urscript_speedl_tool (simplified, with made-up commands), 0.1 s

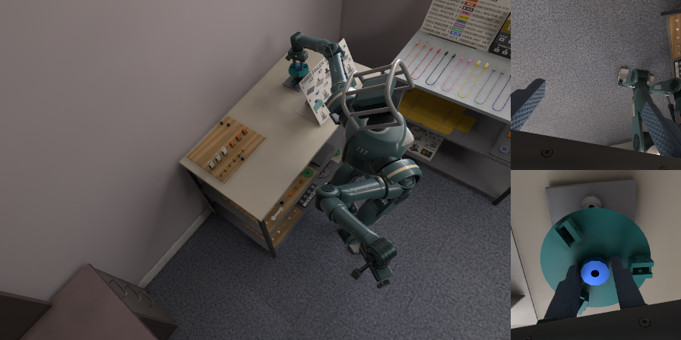R 48 1437 1565, -1 100 0, -86 0 51, 34. L 219 1169 266, 0 100 0, -34 0 94, 110. Base. Camera 1548, -13 85 50, 99 15 0

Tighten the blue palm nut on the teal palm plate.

right: speedl(in_tool([0.000, 0.000, 0.000, -0.01, 0.01, -2.06]), a=5)
right: rq_move(176)
left: speedl(in_tool([0.000, 0.000, 0.000, 0.00, 0.00, 0.00]), a=5)
left: rq_move(0)
set_base([0.000, 0.000, 0.00])
